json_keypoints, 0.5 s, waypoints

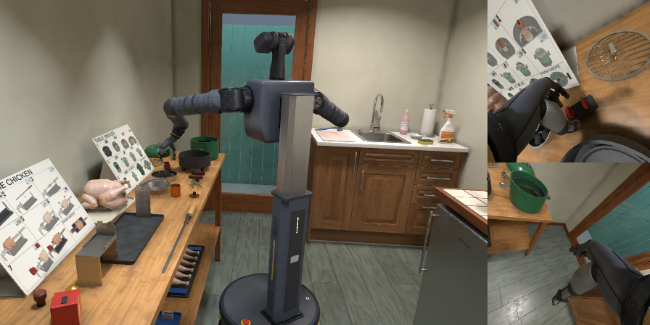R 491 -351 259, 0 0 -100, 99 17 0, 96, tips 15 -12 123, 21 106 124, 4 106 125, -13 107 122, -28 104 102. L 633 329 74, -2 -9 -100, -23 -97 9, 35, tips 15 -12 125, 15 -81 125, 7 -43 74, -10 -40 66, -22 -39 60. Base. Camera -1261 950 613, 82 -50 -27, -51 -86 4
{"right": {"points": [490.8, -350.6, 378.8, 433.7, -360.5, 258.8, 548.0, -340.6, 258.9], "thumb": [15.0, -12.1, 123.1], "index": [21.1, 105.7, 124.2], "middle": [4.0, 106.3, 125.3], "ring": [-12.5, 106.7, 121.6], "little": [-28.2, 104.4, 102.2]}, "left": {"points": [636.3, 339.7, 193.8, 627.1, 302.6, 76.7, 639.6, 356.1, 71.8], "thumb": [14.7, -12.2, 124.6], "index": [14.7, -81.4, 125.2], "middle": [6.6, -43.5, 74.2], "ring": [-10.0, -40.1, 66.1], "little": [-21.7, -39.0, 59.6]}, "base": [0.0, 0.0, 0.000]}

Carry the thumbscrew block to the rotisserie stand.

{"right": {"points": [490.6, -350.5, 378.7, 433.5, -360.4, 258.7, 547.8, -340.5, 258.7], "thumb": [14.9, -12.0, 123.1], "ring": [-12.6, 106.7, 121.6]}, "left": {"points": [637.9, 342.8, 139.9, 628.9, 305.8, 22.8, 641.5, 359.4, 17.9], "thumb": [14.8, -12.5, 124.6], "index": [14.7, -81.5, 125.2], "middle": [6.1, -43.5, 74.0], "ring": [-10.0, -40.0, 66.1], "little": [-21.5, -39.1, 59.1]}}
